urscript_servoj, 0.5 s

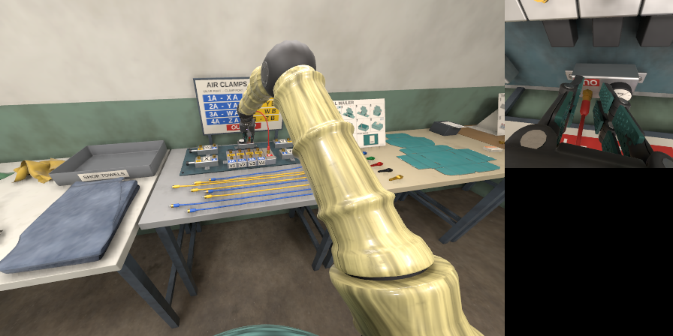R joints 127 1 -3 65 -15 -35 35, 1051 -310 76, 45 -21 -87, 45 90 2, 27. Torso joints 443. Base. Head -18 34. Camera 135 -28 509, 78 -26 -57, -32 -95 0
servoj([2.2151, 0.0182, -0.0594, 1.1388, -0.2671, -0.6106, 0.6084])
rq_move(194)
set_torso([0.443])
set_base([0.000, 0.000, 0.0000])
set_head([-0.3205, 0.6010])

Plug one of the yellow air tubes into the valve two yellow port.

servoj([2.4253, 0.0013, -0.0310, 1.3739, -0.2060, -0.6447, 0.6536])
